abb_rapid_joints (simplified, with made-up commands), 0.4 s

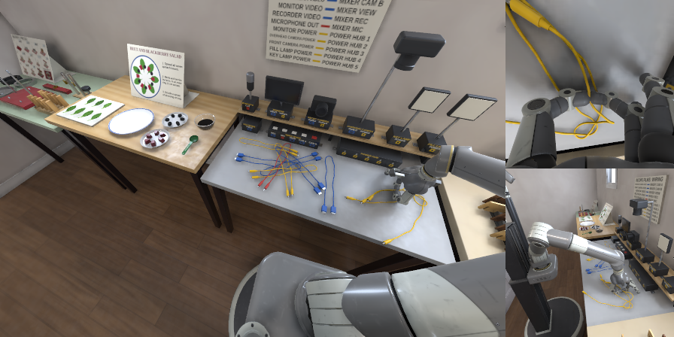R joints 73 49 55 97 -62 58 -13, 581 -329 11, 17 -1 -99, 98 -8 17, 0, tips 0 -11 155, 30 95 176, 0 8 158, -30 95 176. Torso joints 658. Base. Head 16 52. Camera 12 177 701, 59 17 -79, 28 -96 0
MoveAbsJ [72.6,49.0,54.6,96.7,-61.7,57.7,-12.6], v10, fine, tool0;
g_MoveTo 0.0;
Set_thumb [0.0,-10.7,155.4];
Set_index [30.3,94.9,176.3];
Set_middle [0.0,7.8,158.2];
Set_ring [-30.3,94.9,176.5];
Set_torso [658.3];
Set_base [0.0,0.0,0.0];
Set_head [16.1,51.9];

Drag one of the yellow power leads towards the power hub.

g_MoveTo 2.9;
Set_thumb [0.0,-18.9,157.0];
Set_index [30.3,118.4,162.5];
Set_middle [0.0,15.4,158.8];
Set_ring [-30.3,118.0,162.0];
Set_base [-0.2,0.0,0.0];
Set_head [16.2,51.9];
